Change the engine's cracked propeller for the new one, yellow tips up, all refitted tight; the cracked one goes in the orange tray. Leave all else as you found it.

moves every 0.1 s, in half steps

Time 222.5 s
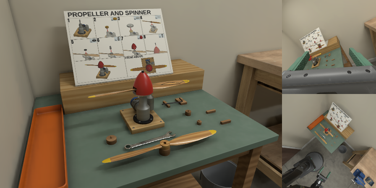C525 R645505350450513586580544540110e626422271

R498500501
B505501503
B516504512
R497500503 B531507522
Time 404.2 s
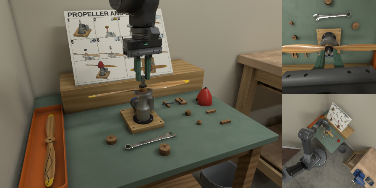C525 R501556403500600500414500449021e544443341

R502500499500390500500
R502498499500390500500
R504498498502388499500
R502498499503388501500
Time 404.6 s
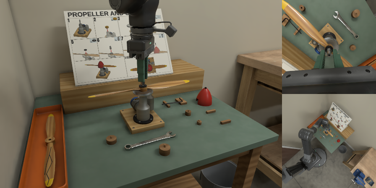C525 R501557403500600500479500402021e544443341

R502498499500388500500
R504498498500388500500
R502498499500388500500
R502498499500388500500
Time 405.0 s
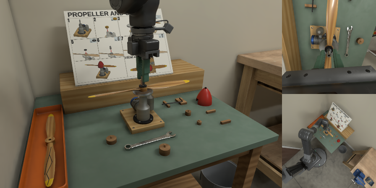C525 R501557403500600500559500419021e544443341

R502498499500388500500
R504498498500388500500
R504498498500388500500
R501498497500388500500
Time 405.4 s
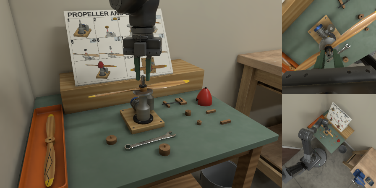C525 R502556403500600500598500479021e544443341

R501500497500388500500
R502500499500396500500
R502498499501436502500
R502498499501476502500
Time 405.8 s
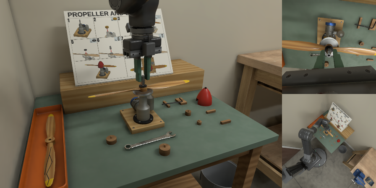C525 R501557403500600500585500553021e544443341

hold
R502498499500500500479
hold
hold
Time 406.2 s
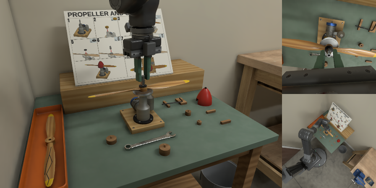C525 R501557403500600500582500557018e544443341

hold
hold
hold
R504498498500508500500
R504498498500546500500
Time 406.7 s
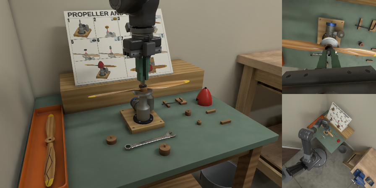C525 R501557403500600500586500551011e544443341

R504498498500588500500
R504498498500608500500
R504498498500612500500
R504498498500612500500
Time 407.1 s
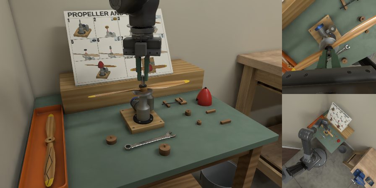C525 R501557403500600500599500485011e544443341

R502498499500612500500
R502498499500612500500
R502498499500612500500
R502498499500612500500
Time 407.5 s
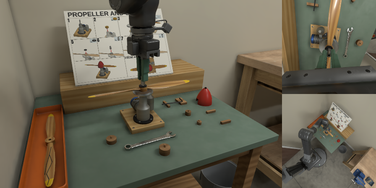C525 R501557403500600500546500411011e544443341

R502498499501612502500
R502498499501610502500
R502498499500610500500
R502498499500612500500
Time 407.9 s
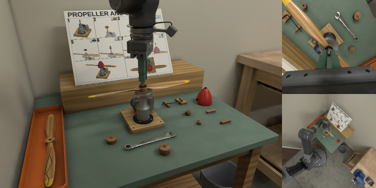C525 R501557403500600500466500406011e544443341

R502498499500612500500
R502498499501612502500
R502498499501612502500
R502498499500612500500
